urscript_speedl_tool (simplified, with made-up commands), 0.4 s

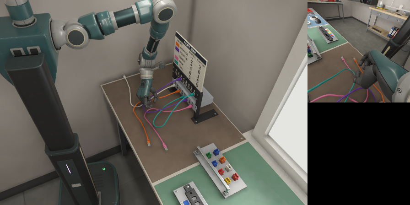R -2 936 860, 41 88 -25, -54 1 -84, 8, tips 17 30 106, 18 64 108, 6 43 74, -10 40 66, -21 39 59. Base. Camera 1908, 0 73 68, 100 0 0

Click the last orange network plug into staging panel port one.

speedl(in_tool([-0.014, 0.122, 0.085, -0.33, -0.01, 0.60]), a=5)
rq_move(234)
set_thumb([0.000, 0.000, 0.000])
set_index([0.000, 0.000, 0.000])
set_middle([0.000, 0.000, 0.000])
set_ring([0.000, 0.000, 0.000])
set_little([0.000, 0.000, 0.000])
set_base([0.000, 0.000, 0.000])
